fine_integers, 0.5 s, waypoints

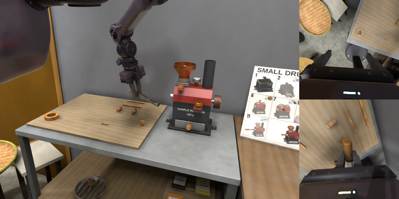R 588 -257 119, 10 -19 -98, 75 -63 20, 21. L 462 212 352, 0 0 -100, 0 -100 0, 110. Base. Camera -313 -365 439, 93 5 -36, 6 -100 2
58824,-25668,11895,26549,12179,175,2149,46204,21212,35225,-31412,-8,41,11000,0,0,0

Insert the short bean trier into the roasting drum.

58416,-27309,12726,22859,17181,-726,0,46201,21228,35225,-31412,-18,33,11000,-1,12,0
